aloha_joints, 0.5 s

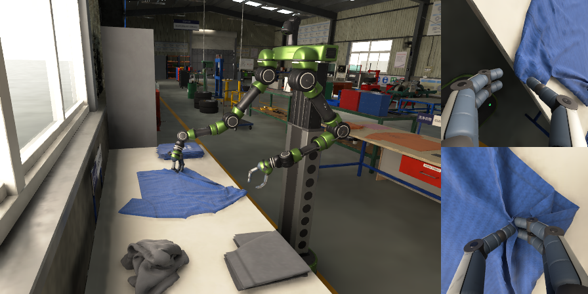R joints 5 31 47 29 -55 124, 672 -234 21, -7 -6 -100, -77 -63 9, 0, tips 0 -7 141, 12 8 144, -12 9 145. L joints -5 -49 116 97 -18 54, 298 174 67, 57 0 -82, 65 -60 46, 40, tips 0 29 145, 12 -28 146, -12 -28 146. Torso joints 718. Base. Camera 971 1612 746, -29 -91 -28, -95 30 3
[-0.093, -0.854, 2.027, 1.702, -0.316, 0.946, 0.31, 0.000, 0.029, 0.145, 0.012, -0.028, 0.146, -0.012, -0.028, 0.146, 0.081, 0.546, 0.813, 0.506, -0.954, 2.167, 0.00, 0.000, -0.007, 0.141, 0.012, 0.008, 0.144, -0.012, 0.009, 0.145, 0.718, 0.000, 0.000, 0.000]

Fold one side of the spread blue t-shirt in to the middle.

[-0.093, -0.854, 2.027, 1.702, -0.315, 0.946, 0.31, 0.000, 0.029, 0.145, 0.012, -0.028, 0.146, -0.012, -0.028, 0.146, 0.089, 0.508, 0.907, 0.491, -1.008, 2.192, 0.00, 0.000, 0.014, 0.129, 0.012, -0.009, 0.135, -0.012, -0.010, 0.135, 0.718, 0.000, 0.000, 0.000]
